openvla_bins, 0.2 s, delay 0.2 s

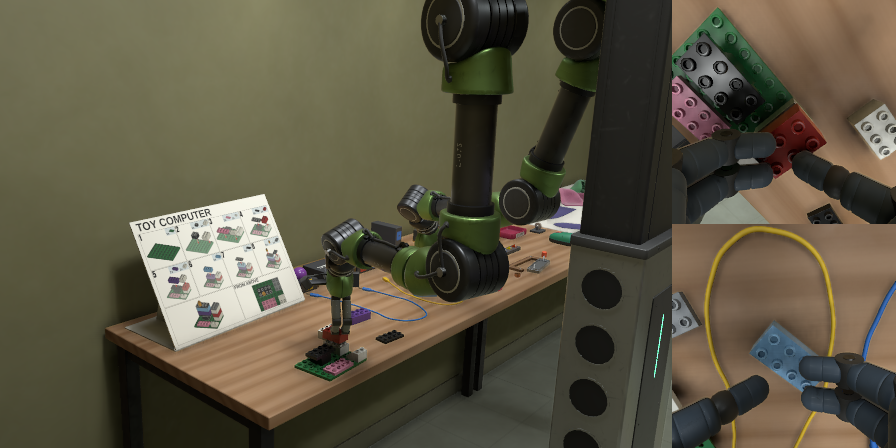R 245 151 1907, -2 97 26, -65 18 -74, 20, tips 0 -19 129, 12 18 131, -12 18 131. L 5 232 1532, -3 96 26, -12 -26 96, 11, tips 0 14 129, 12 -14 131, -12 -14 131. Base. Camera 672, 2 -97 -26

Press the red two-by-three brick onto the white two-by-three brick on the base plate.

128 128 128 128 128 128 41 128 128 128 128 128 128 128 128 128 129 131 128 132 125 128 0 128 128 128 128 128 128 128 128 128 128 128 128
